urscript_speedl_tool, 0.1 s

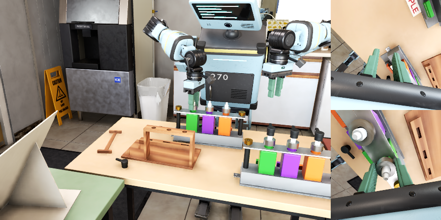R 123 415 1194, 0 100 0, -53 0 -85, 35. L 425 325 1086, 0 100 0, -89 0 -46, 27. Base. Camera 576, 0 34 94, 100 0 0

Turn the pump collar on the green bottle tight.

speedl(in_tool([0.000, 0.000, 0.000, 0.00, 0.00, 0.00]), a=5) # right
rq_move(143) # right
speedl(in_tool([0.000, 0.000, 0.000, 0.00, 0.00, 0.00]), a=5) # left
rq_move(193) # left
set_base([0.000, 0.000, 0.00])
